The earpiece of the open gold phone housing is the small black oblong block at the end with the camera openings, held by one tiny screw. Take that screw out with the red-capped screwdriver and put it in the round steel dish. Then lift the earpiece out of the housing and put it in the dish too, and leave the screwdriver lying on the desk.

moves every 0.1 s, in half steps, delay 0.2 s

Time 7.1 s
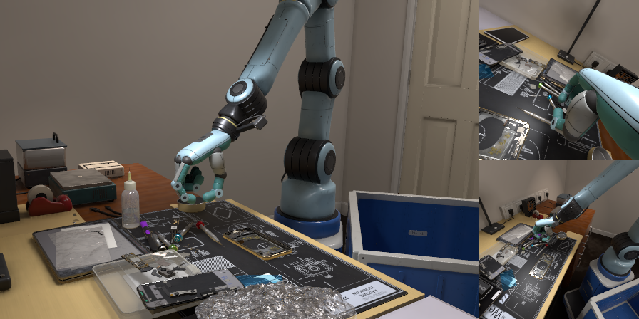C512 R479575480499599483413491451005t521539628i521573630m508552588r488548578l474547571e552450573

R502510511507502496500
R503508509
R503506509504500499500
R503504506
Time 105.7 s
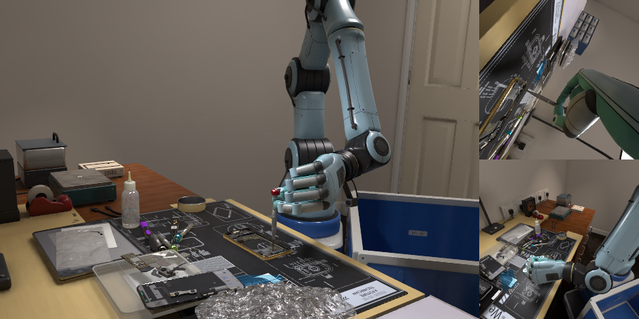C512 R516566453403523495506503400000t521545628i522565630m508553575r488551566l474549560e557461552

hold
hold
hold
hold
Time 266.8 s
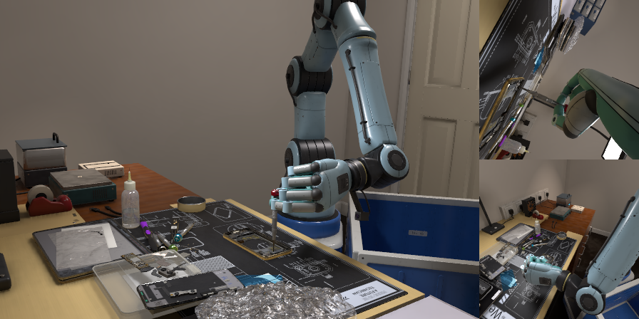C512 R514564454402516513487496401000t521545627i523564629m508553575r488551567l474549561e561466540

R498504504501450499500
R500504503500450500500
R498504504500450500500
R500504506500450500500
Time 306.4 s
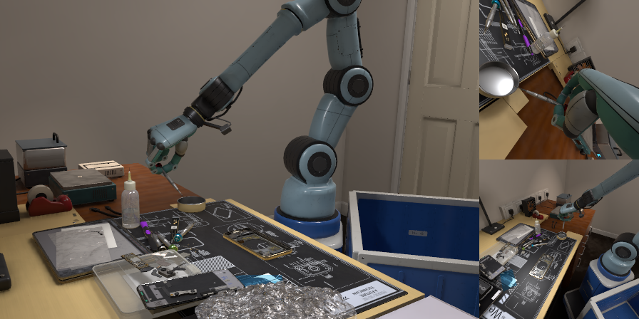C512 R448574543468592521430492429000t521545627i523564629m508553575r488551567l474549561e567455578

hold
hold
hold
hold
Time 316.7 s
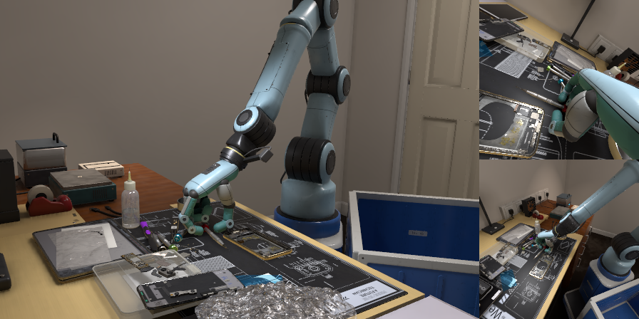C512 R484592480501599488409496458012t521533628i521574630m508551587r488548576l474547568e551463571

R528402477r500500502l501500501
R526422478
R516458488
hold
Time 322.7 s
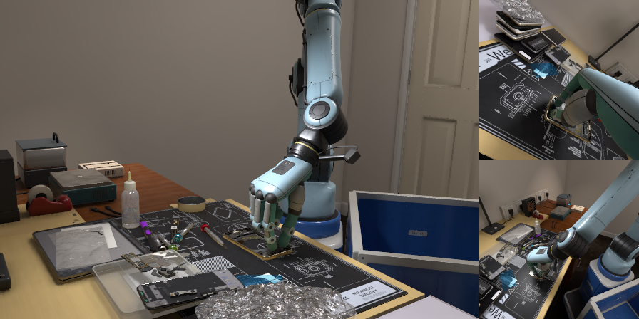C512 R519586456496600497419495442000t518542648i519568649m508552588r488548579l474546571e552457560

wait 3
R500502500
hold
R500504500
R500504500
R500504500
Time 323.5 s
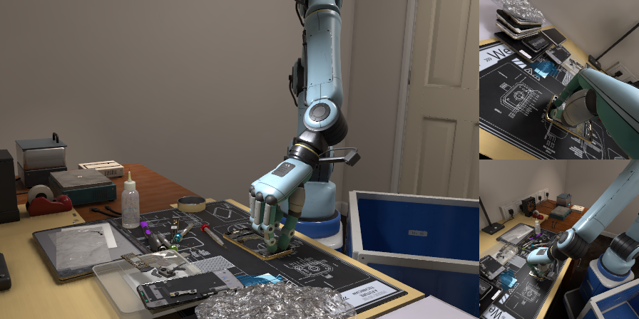C512 R520586456496600497419495442000t518543648i519568649m508552588r488548579l474546571e552457559

R500504500
R500506500
R500500500
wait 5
R499498501
hold
hold
R497500500
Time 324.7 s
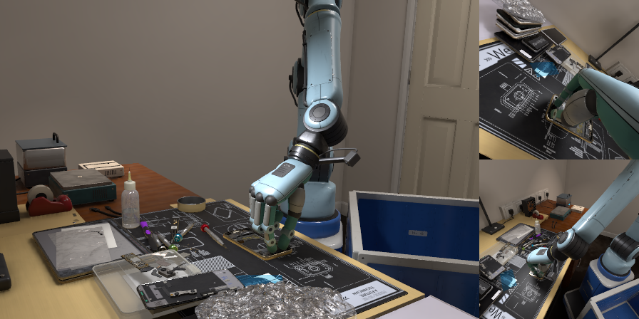C512 R519586456496600498419495442000t518543648i519568649m508552588r488548579l474546571e552458559

hold
R499502501
hold
hold
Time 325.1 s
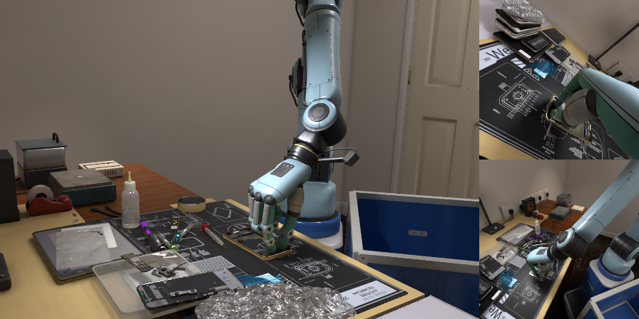C512 R519586456496600497419495442000t518543648i519569649m508552588r488548579l474546571e551457559

hold
hold
R500502500
hold
R500504500
R500506500
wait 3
Ri500497500
R500504500i500495500
Ri500496500
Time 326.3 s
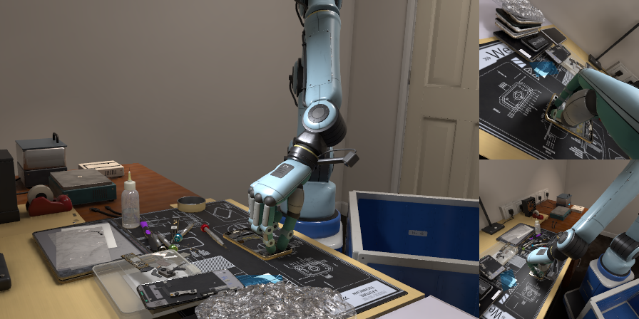C512 R519587456496600497419495442000t518543648i519569649m508552588r488548579l474546571e551458559

Rt501505499i501496498m500500499r500500499l500500499
Rt501507498i501494497m500500496r500500496l501500497
R500502500
R500502500m500500496r500500496l501501497
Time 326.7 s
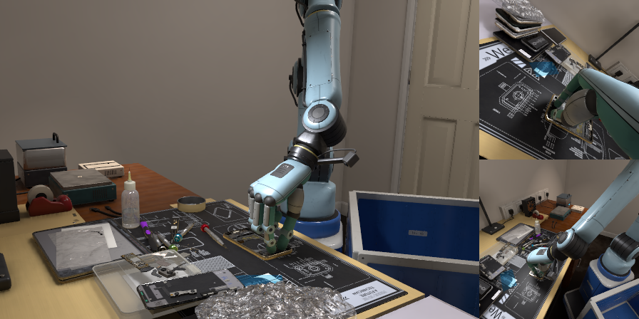C512 R519587456496600497419495442000t518542648i519568650m508552587r488548578l474547570e551458559

Rm500500496r500500497l501501497
R500504500m500500496r500500497
Rm500500496r500501497l500500497
hold
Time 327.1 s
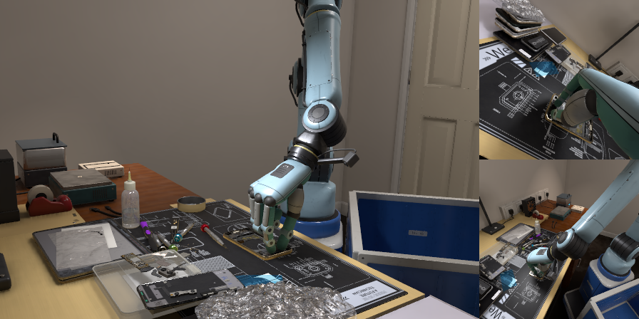C512 R519587456496600498419495442000t518543648i519568649m508552582r488548573l475547566e551458558

hold
Rm500501499r499501498l500501499
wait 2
R500498500
R500496500
R500494500
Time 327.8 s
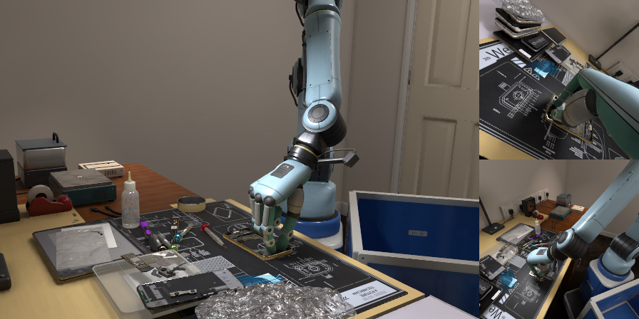C512 R519587456496600498419495442000t518543648i519568649m508553578r488549569l474548563e551458558

R500490500i501494498m500500499r500501500
R500488500
R500488500
hold
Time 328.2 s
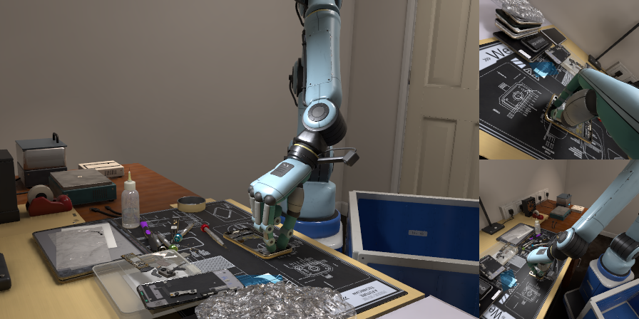C512 R519586456496600498419495442000t518543648i519568649m508553578r488549569l474549563e551457559

hold
hold
R500500500
hold
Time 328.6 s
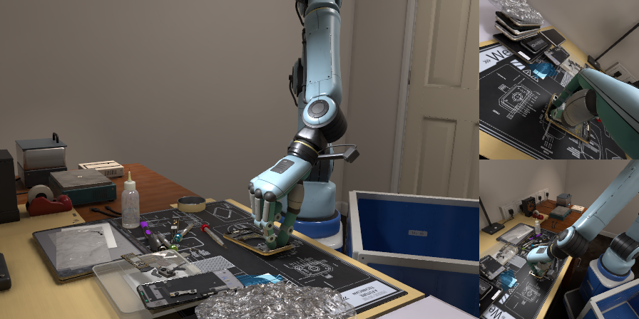C512 R519585456496600498419495442000t518543648i519568649m508553578r488550569l474549563e552457560

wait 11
R500502500
R500504500
R500506500
R500508500
hold
R501506501
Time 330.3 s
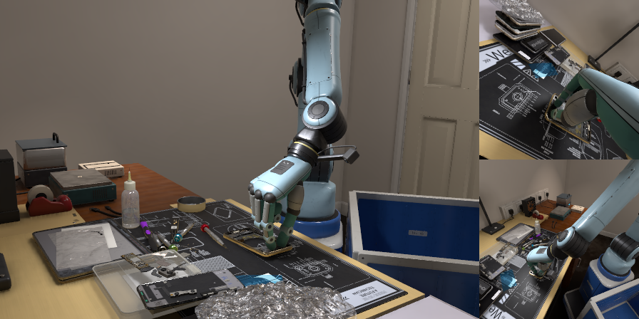C512 R519585456496600497419495442000t518543648i519568649m508553578r488550569l474549563e552457559

R501504501
R501504501
R500502500
hold
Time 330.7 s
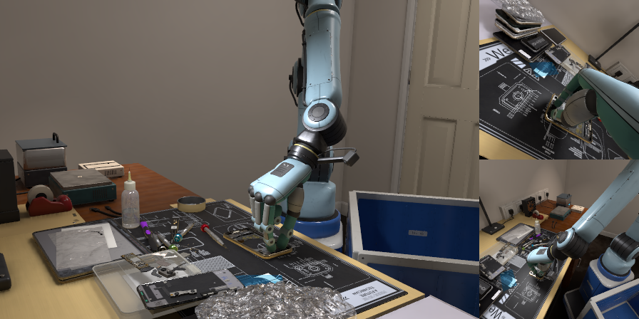C512 R519586456496600497419495442000t518543648i519568649m508553578r488550569l474549563e551457559

hold
R500500500
Rt501506498i501495498m500499501r500500501l500500501
Rt500503499i500498499m500500502r500500502l500500502
Rt501500500i500501500m500497506r500500505l501497504
R500498500t500499500m500497506r500500505l501497505
R500494500i499501500m500498505r500501504
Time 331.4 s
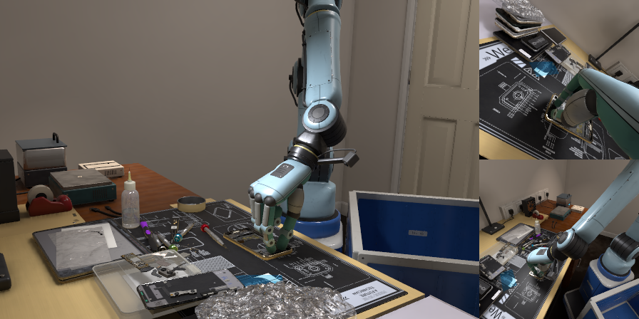C512 R519587456496600498419495442000t518543648i519568649m508553579r488550570l474549564e551458559

R500490500i499500500m499502505r500498505l500501504
R500490500t500503499i500497499r500498503l500501502
Rt501508498i501493498m500502499r500499499l501501499
Rt500501500i500499500m500500501r500499500l501500500
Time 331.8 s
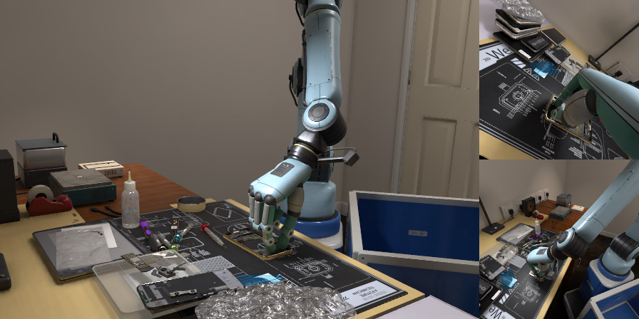C512 R519586456496600497419495442000t518542648i519569649m508550586r488550577l474546570e552457559

Rt500502499i500498499m500500499r500500499l501500499
Rt499496501i499504501m500500502r500500502l500500501
Rt500497501r500500501l500500501
hold
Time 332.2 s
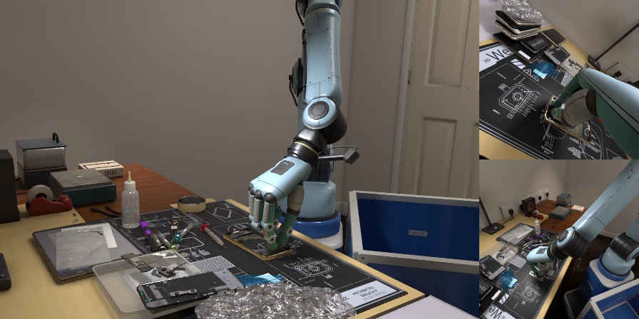C512 R519585456496600497419495442000t518546647i520565648m507552587r488548577l475547570e552457559

hold
R503502500
R503504500
hold
hold
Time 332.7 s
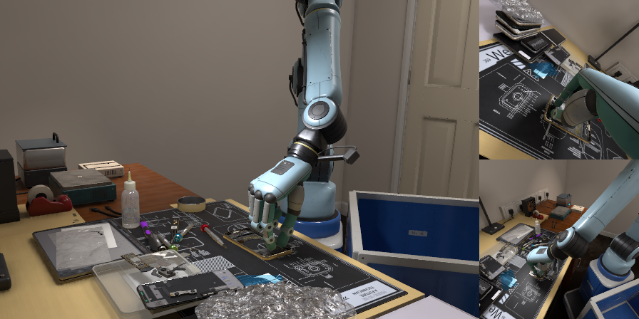C512 R519585456496600497419495442000t518543648i519568649m507552589r488548578l475546571e552457559

hold
Rt500501500i500499500
Rt500504499i500497499m500500499r500500499
Rt500501500i500499500m500499500r500500501
Ri500501500m500499500r500500501
Rm500500501
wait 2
Rm500500499
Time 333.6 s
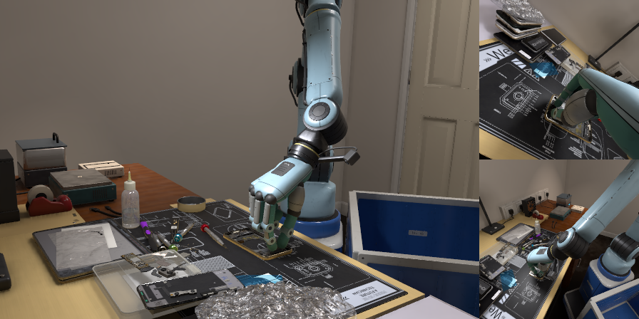C512 R519586456496600497419495442000t518544648i519568649m507552589r488548579l475546571e552457559

R500502500
R500504500
hold
R500504500
hold
R500504500
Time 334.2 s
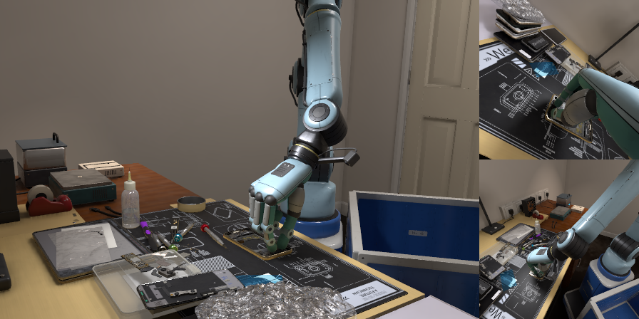C512 R519586456496600497419495442000t518544648i519568649m507552588r488548579l475546571e552457559

hold
R500504500t500499500
R500500500
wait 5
Rt501500501
R500498500
R501496499
R500498497
R502498496
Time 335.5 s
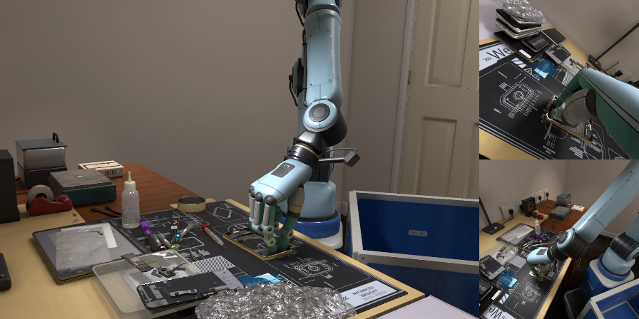C512 R519586456496600498419495442000t518544649i519568649m507552588r488548579l475546571e552457559

R500502497t500500499
hold
hold
R500502500
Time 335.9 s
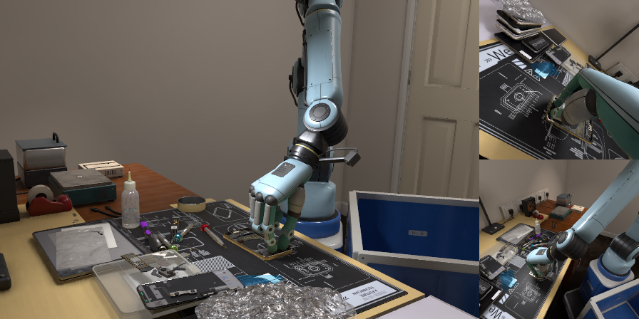C512 R519586455496600497419495442000t518544648i519568649m507552588r488548579l475546571e552457558

hold
R500504500
hold
R501506501
R500500500
Rt500500501
hold
Rt499500501
hold
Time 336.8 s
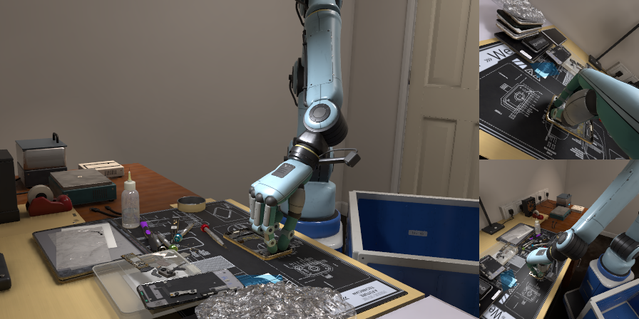C512 R519586455496600497419495442000t518544648i519568649m507552588r488548579l475546571e551457558

hold
R501498501t500498500i500501501
R500496503
R499496501503508494500t500498499i500501500
R496496501506514492500
R497498500506512492500
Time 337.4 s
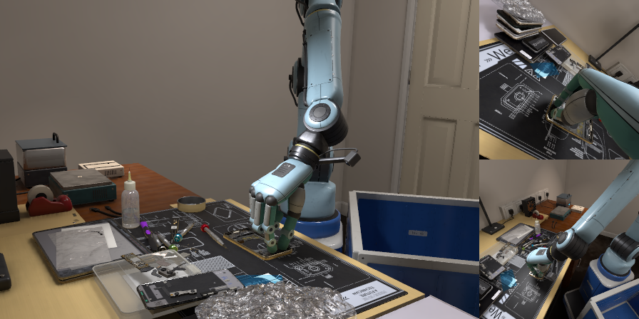C512 R520586455496600498419495442000t518543649i519569650m507552588r488548579l475546571e552457558

hold
hold
hold
hold
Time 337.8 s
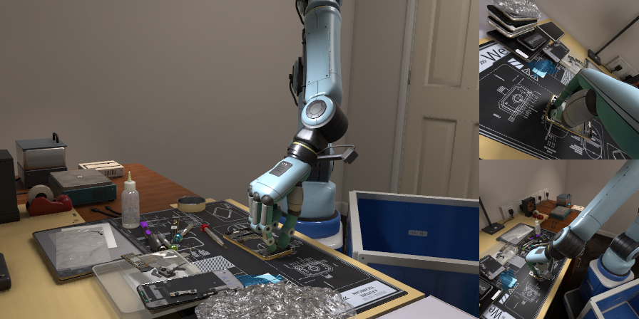C512 R519586456500600500415500447001t518542648i519569649m507552588r488548579l475546571e551456556

R500502500t500501500
R497502500
R497504500
hold
R500504500
hold
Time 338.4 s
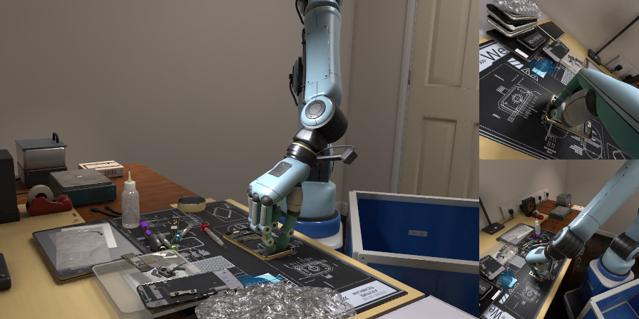C512 R519586456500600501415500447000t518543648i519569649m507552588r488548579l475546571e551456556

hold
R500502500
hold
R500504500
R500500500
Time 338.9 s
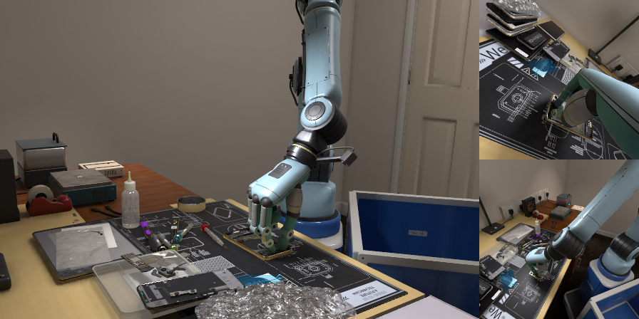C512 R519587456500600501415500447000t518543648i519569649m507552588r488548579l475546571e551457556

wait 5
Rt500499500i499500500
Ri500496500
hold
Ri500495500
Rt500502500i500498499m500500499r500500499l500500499
Rm500500498r500500498
Rm500500498r500500497l501500498
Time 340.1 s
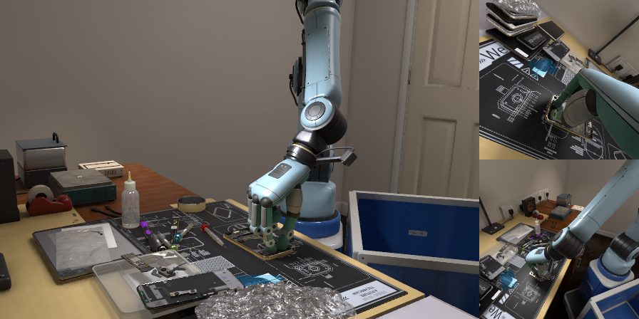C512 R519587456500600501415500447000t518542648i519566650m507552588r488548579l475546571e551457556

Rm500500498
hold
Rr500501499
hold
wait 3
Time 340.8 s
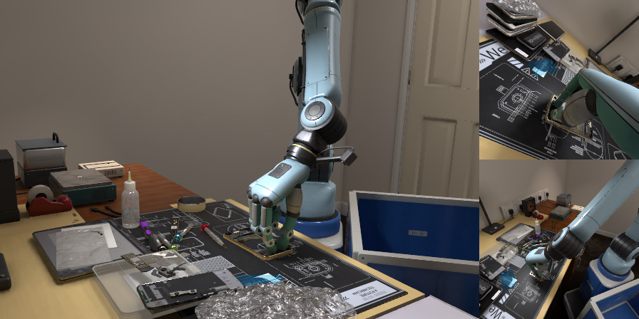C512 R519587456500600501415501447000t518542648i519567649m508552585r488549575l475547568e551456556

Rl500501499
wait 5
R500498500
R500496500
R500494500
R500494500t500501500i500499500
R500494500
Rt500501500i500501501m500500503r500499503l500499503
Rt500504500i500498500
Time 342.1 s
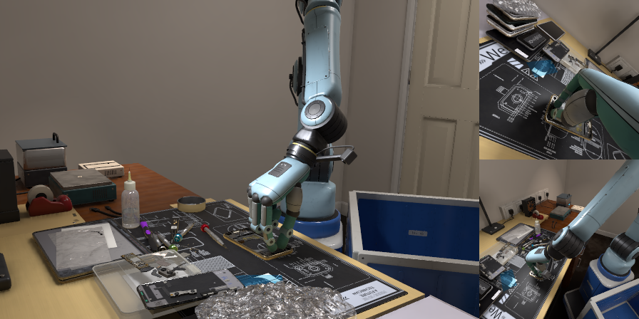C512 R519586456500600501415500447000t518544648i519565649m508552585r488549575l475547568e551456556

Rt500505500i500496500
Rt500505500
Rt500501500i500498500
Rt500502499i500497499m500500499r500500499l500500499
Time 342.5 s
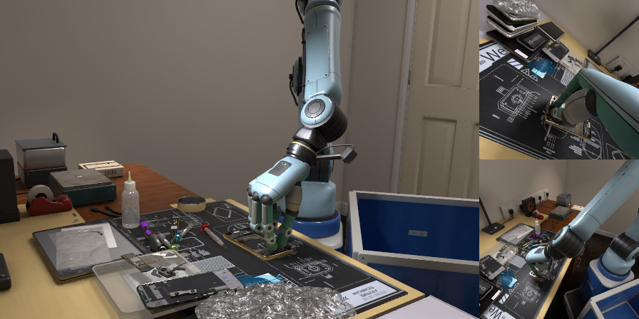C512 R519585456500600501415500447000t518547648i519564649m508552588r488548578l474546571e551456556

Rt500503499m500500498
R501502501499500501500t500501499i500499499m500500499
R503502500496500504500t500498500i499503500m500500501l501500500
Rt500496500i499505500r500500501l501500501
Rt500496500
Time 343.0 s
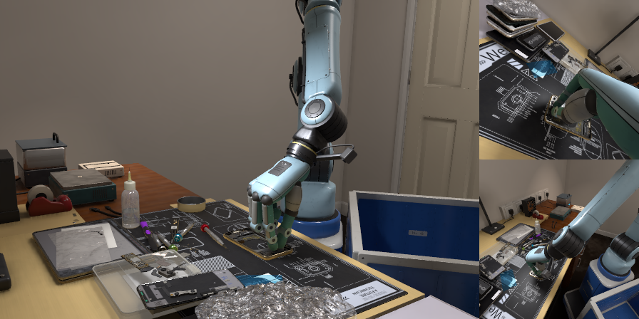C512 R519586456500600500415500447000t518548648i520563649m508552587r488548577l474546570e551456556

Rl500500501
hold
Ri500501500
hold
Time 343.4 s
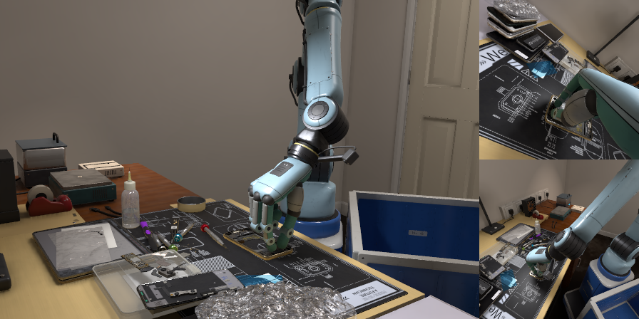C512 R519586455498600499415498447000t517543648i519568649m508552588r488548578l475546571e551457557

hold
hold
R501500501
R503502503
hold
R501504501
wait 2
